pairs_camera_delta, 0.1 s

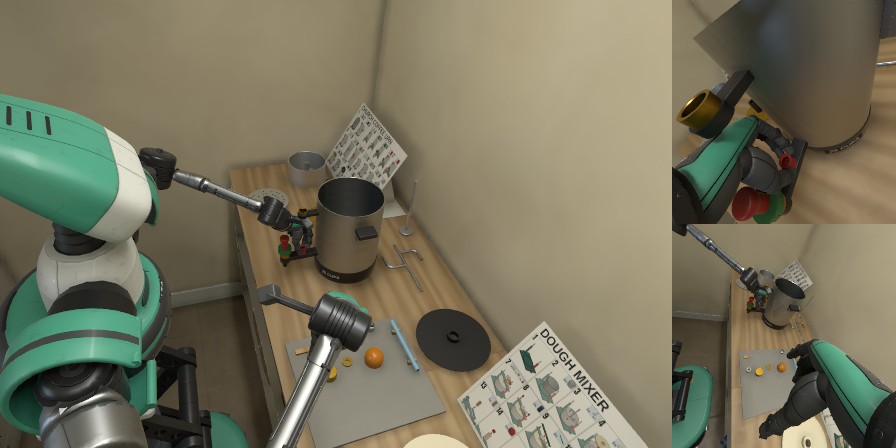R -24 195 767, -23 72 66, 28 -60 75, 72, tips 15 -12 123, 15 106 123, 6 44 75, -10 40 66, -21 39 59. L -100 71 1367, 7 81 58, -44 55 -71, 18, tips 15 -27 125, 24 -58 126, 6 -61 125, -10 -43 56, -22 -42 51. Base. Camera 1034, 6 -77 -64

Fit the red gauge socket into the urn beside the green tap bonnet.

R: position x=+0 y=+0 z=+0 grip=-1 thumb thumb_x=+0 thumb_y=+0 thumb_z=+0 index index_x=+1 index_y=+0 index_z=+0 middle middle_x=+0 middle_y=+0 middle_z=+0 ring ring_x=+0 ring_y=+0 ring_z=+0 little little_x=+0 little_y=+0 little_z=+0 | L: position x=-8 y=-13 z=+1 grip=+8 thumb thumb_x=+0 thumb_y=+4 thumb_z=+0 index index_x=+0 index_y=-6 index_z=+0 middle middle_x=+0 middle_y=-4 middle_z=+0 ring ring_x=+0 ring_y=+1 ring_z=+2 little little_x=+1 little_y=+1 little_z=+1 | base forward=+0 left=+0 turn_left=+0.0
